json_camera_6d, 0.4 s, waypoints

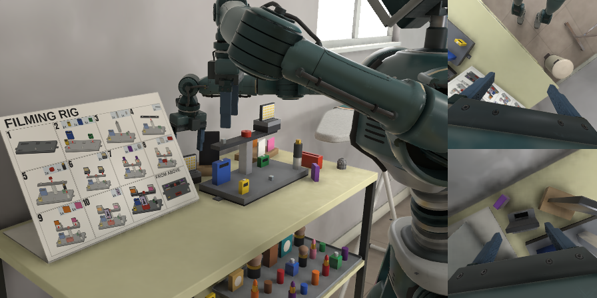R -118 1 1460, -7 93 36, 79 -17 59, 90. L 12 -71 967, -1 96 29, -14 28 -95, 110. Base. Camera 534, 1 -96 -29
{"right": {"position": [-0.118, 0.001, 1.460], "rotation": [-0.611, -0.330, 0.720, 0.788, -0.168, 0.592], "gripper": 0.090}, "left": {"position": [0.012, -0.071, 0.967], "rotation": [0.990, 0.053, -0.133, -0.143, 0.283, -0.948], "gripper": 0.110}, "base": [0.000, 0.000, 0.000]}

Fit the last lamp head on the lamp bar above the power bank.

{"right": {"position": [-0.122, 0.039, 1.474], "rotation": [-0.612, -0.331, 0.718, 0.787, -0.167, 0.594], "gripper": 0.090}, "left": {"position": [0.012, -0.070, 0.967], "rotation": [0.990, 0.053, -0.133, -0.143, 0.283, -0.948], "gripper": 0.110}, "base": [0.000, 0.000, 0.000]}
